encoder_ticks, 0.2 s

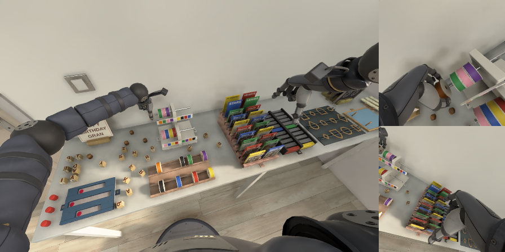R joints 23 107 -8 133 87 -62 45, 411 -348 1208, 0 0 -100, 100 0 0, 72, tips 15 -12 123, 16 105 124, 6 43 74, -10 40 67, -21 39 59. L joints 75 23 -87 68 50 -65 62, 685 127 965, -10 -1 -99, -98 -15 10, 30, tips 15 -16 124, 15 -77 125, 6 -45 62, -10 -43 56, -22 -42 51. Torso joints 799. Base. Camera 126 -10 1506, 63 -8 -77, -13 -99 0
2308,3269,1954,3561,3039,1344,2556,72,15,-12,123,16,105,124,6,43,74,-10,40,67,-21,39,59,2897,2307,1059,2822,2620,1303,2759,30,15,-16,124,15,-77,125,6,-45,62,-10,-43,56,-22,-42,51,799,0,0,2048

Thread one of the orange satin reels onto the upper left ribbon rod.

2308,3269,1954,3561,3039,1344,2556,72,15,-12,123,16,106,124,6,43,74,-10,40,66,-21,39,59,2897,2307,1059,2822,2620,1303,2759,15,16,-34,121,17,-59,122,6,-45,62,-10,-42,56,-21,-41,52,799,0,0,2048
